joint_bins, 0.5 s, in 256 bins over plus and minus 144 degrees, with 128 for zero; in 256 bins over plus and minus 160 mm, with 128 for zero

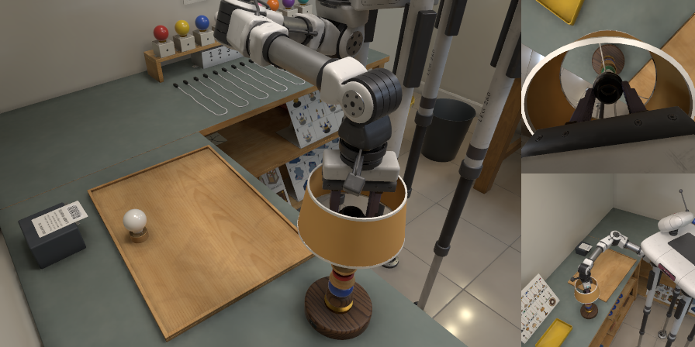R joints -31 109 -93 89 -71 87 42, 368 539 277, 0 1 -100, 97 -23 0, 49. Torso joints 666. Base. Camera 580 1016 762, -10 -78 -61, -99 14 -3

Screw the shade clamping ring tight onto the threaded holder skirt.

128 129 127 128 129 127 173 90 129 128 128 128
